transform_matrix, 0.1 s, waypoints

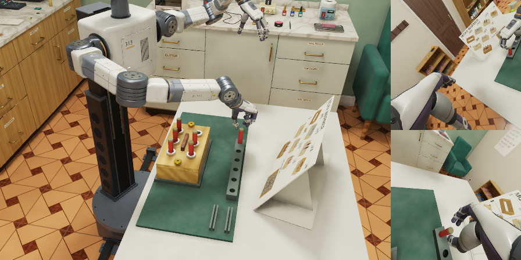R 598 78 983, 0 0 -100, 31 95 0, 29, tips 15 25 124, 24 69 125, 7 69 125, -10 40 66, -21 39 60. L 403 425 1193, 0 0 -100, -100 0 0, 96, tips 15 12 123, 21 -106 124, 4 -106 125, -13 -107 122, -28 -104 102. Base. Camera 1189 -981 1810, -50 64 -58, 78 62 2
right matrix: -0.952 0.306 0.002 0.598 0.306 0.952 0.005 0.078 -0.001 0.005 -1.000 0.983; gripper: 0.029; thumb: 0.015 0.025 0.124; index: 0.024 0.069 0.125; middle: 0.007 0.069 0.125; ring: -0.010 0.040 0.066; little: -0.021 0.039 0.060
left matrix: -0.001 -1.000 0.000 0.403 -1.000 0.001 0.000 0.425 0.000 0.000 -1.000 1.193; gripper: 0.096; thumb: 0.015 0.012 0.123; index: 0.021 -0.106 0.124; middle: 0.004 -0.106 0.125; ring: -0.013 -0.107 0.122; little: -0.028 -0.104 0.102
base: 0.000 0.000 0.000

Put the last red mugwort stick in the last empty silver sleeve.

right matrix: -0.950 0.313 0.000 0.599 0.313 0.950 0.003 0.078 0.001 0.003 -1.000 0.979; gripper: 0.030; thumb: 0.014 0.024 0.124
base: 0.000 0.000 0.001
